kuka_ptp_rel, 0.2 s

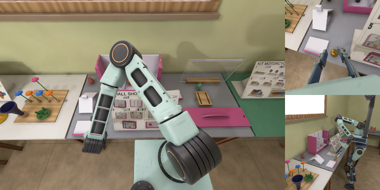R joints -27 73 56 132 52 -80 140, 227 403 112, 52 29 -81, 49 -87 1, 43. Torso joints 407. Base. Camera -9 134 811, 56 -1 -83, -1 -100 0

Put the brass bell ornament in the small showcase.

PTP_REL {A1 -0.63, A2 2.06, A3 -2.33, A4 -1.99, A5 -2.46, A6 0.78, A7 0.23}
